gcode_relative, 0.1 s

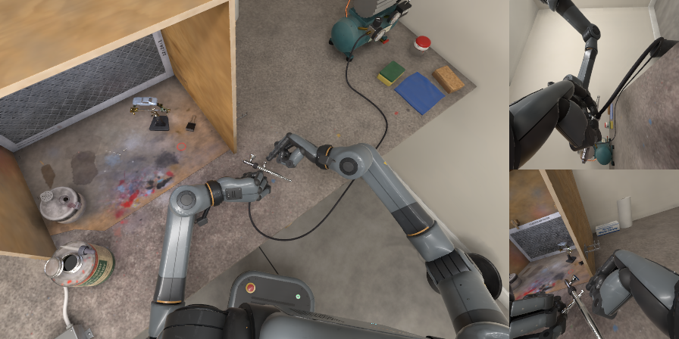R 495 149 157, -35 72 -60, 91 42 -3, 0, tips 24 44 81, 23 47 124, 6 44 75, -13 40 67. L 435 172 143, 77 -35 -53, 16 91 -37, 0, tips 16 -32 108, 24 -52 110, 6 -45 63, -14 -43 56. Camera 159 181 860, 38 1 -92, 17 -98 5

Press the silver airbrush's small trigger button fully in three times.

T1 G91 G1 X-1.9 Y1.4 Z-0.8
T2 G91 G1 X0.0 Y0.0 Z0.0 A0.0 B0.0 C0.0 S0.3
